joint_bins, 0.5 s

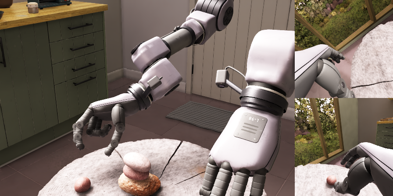R joints 4 9 79 145 29 -79, 579 -292 871, 68 20 -71, 45 -87 18, 46, tips 15 16 124, 23 77 125, 5 78 125, -11 40 66, -27 38 60. L joints 27 -13 63 164 53 -172, 624 29 917, 0 0 -100, -100 0 0, 96, tips 15 12 123, 26 -105 124, 5 -106 125, -16 -106 122, -40 -102 103. Torso joints 608. Camera 1024 187 1253, -73 -56 -39, -60 80 0

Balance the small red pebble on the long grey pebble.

136 126 120 143 140 113 123 128 128 128 128 128 128 128 128 128 128 128 128 128 128 128 128 128 128 128 128 128 255 128 128 128 128 128 128 128 128 128 128 128 128 128 128 128 128
